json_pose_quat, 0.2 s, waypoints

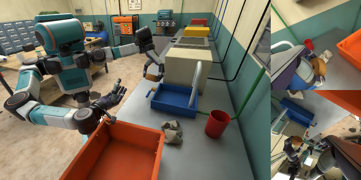R 468 236 283, -45 69 57, -53 31 -79, 92, tips 14 -6 122, 21 101 120, 4 101 123, -13 102 119, -28 99 100. L 439 409 273, 13 -34 -93, -76 -63 12, 61, tips 14 -7 123, 21 -82 123, 4 -84 123, -12 -78 120, -28 -76 107. Camera 958 121 596, -78 29 -56, 37 93 -4
{"right": {"position": [0.468, 0.236, 0.283], "rotation": [0.807, -0.458, -0.069, 0.365], "gripper": 0.092, "thumb": [0.014, -0.006, 0.122], "index": [0.021, 0.101, 0.120], "middle": [0.004, 0.101, 0.123], "ring": [-0.013, 0.102, 0.119], "little": [-0.028, 0.099, 0.100]}, "left": {"position": [0.439, 0.409, 0.273], "rotation": [0.128, 0.894, -0.408, 0.131], "gripper": 0.061, "thumb": [0.014, -0.007, 0.123], "index": [0.021, -0.082, 0.123], "middle": [0.004, -0.084, 0.123], "ring": [-0.012, -0.078, 0.120], "little": [-0.028, -0.076, 0.107]}}

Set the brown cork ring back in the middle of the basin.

{"right": {"position": [0.451, 0.205, 0.284], "rotation": [0.807, -0.459, -0.070, 0.366], "gripper": 0.093, "thumb": [0.014, -0.007, 0.122], "little": [-0.028, 0.100, 0.100]}, "left": {"position": [0.432, 0.446, 0.252], "rotation": [0.082, 0.913, -0.394, 0.070], "gripper": 0.046, "thumb": [0.014, -0.029, 0.118], "index": [0.020, -0.063, 0.121], "middle": [0.004, -0.073, 0.122], "ring": [-0.012, -0.074, 0.119]}}
